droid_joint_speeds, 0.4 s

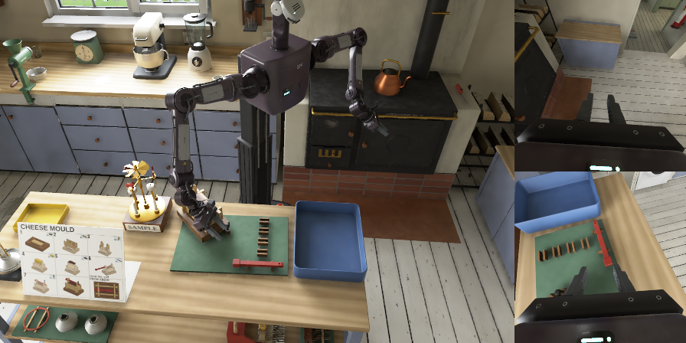R joints 25 105 -91 85 13 38 -110, 326 -592 180, 53 32 -78, 51 -86 -1, 48. L joints 21 88 -78 122 18 -62 -73, 411 446 179, 57 50 -65, 65 -76 -1, 26. Torso joints 888. Base. Camera 1194 -1201 1409, -55 51 -66, 70 72 -2

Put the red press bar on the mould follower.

[-0.28, -1.06, 0.18, -1.40, 0.47, 0.66, 0.06, 0.56, 0.00, 0.00, 0.00, 0.00, 0.01, 0.00, 0.00, 0.77, 0.000, 0.000, 0.000, 0.000]
